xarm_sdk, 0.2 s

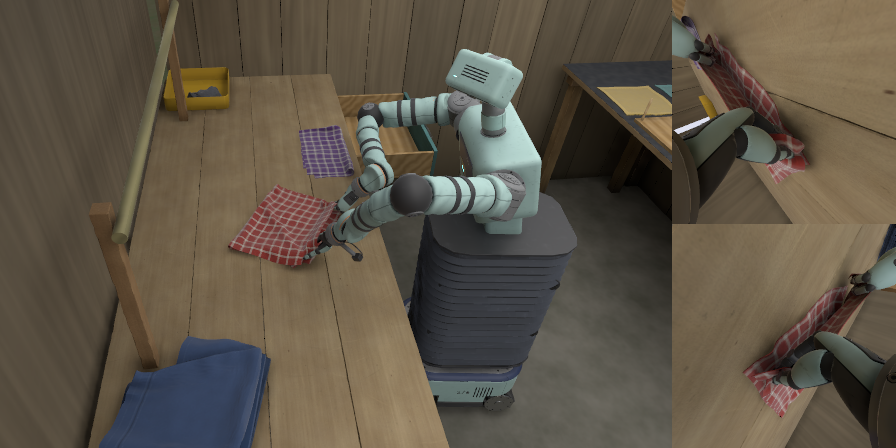R 498 -58 827, 42 -66 -62, 59 72 -37, 0, tips 10 36 105, 18 38 104, 3 43 107. L 582 184 827, 72 30 -62, -6 93 37, 0, tips 10 -38 104, 18 -40 105, 3 -41 107. Base. Camera 541 1262 1893, -3 -75 -66, -100 0 4
right.set_servo_cartesian([497.9, -58.3, 827.3, -149.2, 43.6, 163.1])
right.set_gripper_position(0)
right.move_thumb(9.7, 35.8, 104.6)
right.move_index(17.6, 38.0, 104.0)
right.move_middle(2.9, 42.6, 107.3)
left.set_servo_cartesian([581.9, 183.8, 827.1, 149.1, 43.5, 161.3])
left.set_gripper_position(0)
left.move_thumb(9.7, -38.4, 104.0)
left.move_index(18.0, -39.7, 104.6)
left.move_middle(2.7, -41.2, 106.7)
base.move(0.0, 0.0, 0.0)

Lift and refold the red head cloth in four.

right.set_servo_cartesian([496.6, -58.2, 827.0, -149.1, 43.6, 163.1])
right.move_thumb(17.7, 69.8, 84.6)
right.move_index(14.6, 20.0, 93.0)
right.move_middle(4.9, 27.6, 98.3)
left.set_servo_cartesian([580.1, 184.8, 826.7, 149.1, 43.6, 161.3])
left.move_thumb(17.7, -69.3, 85.0)
left.move_index(15.0, -19.7, 92.6)
left.move_middle(4.7, -28.2, 97.7)
base.move(0.2, 0.1, 0.0)
